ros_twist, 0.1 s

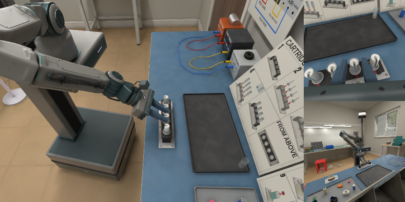R 549 -167 87, 81 3 -59, 3 -100 0, 30. Base. Camera 617 -579 652, -18 63 -76, 97 22 -4

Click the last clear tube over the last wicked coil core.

twist: {linear: {x: 0.000, y: 0.000, z: 0.060}, angular: {x: 0.00, y: 0.00, z: 0.00}}
gripper: {position: 0.035}
cmd_vel: {linear: {x: 0.000, y: 0.000}, angular: {z: 0.00}}
